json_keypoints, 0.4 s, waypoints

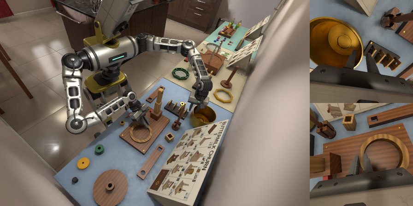R 417 -25 822, 61 16 -77, 22 -97 -2, 13. L 542 253 877, 0 1 -100, -89 -46 0, 30. Base. Camera 749 -394 1581, -42 52 -74, 68 72 12
{"right": {"points": [342.9, -43.5, 914.7, 412.8, -8.3, 822.3, 420.2, -40.8, 821.5]}, "left": {"points": [541.8, 252.3, 996.5, 519.9, 241.6, 876.5, 563.8, 264.6, 876.6]}, "base": [0.0, 0.0, 0.000]}

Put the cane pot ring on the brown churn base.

{"right": {"points": [342.9, -42.1, 914.4, 410.5, -0.1, 821.4, 421.3, -47.3, 820.5]}, "left": {"points": [541.8, 252.6, 983.9, 533.2, 248.8, 863.8, 550.9, 258.1, 863.9]}}
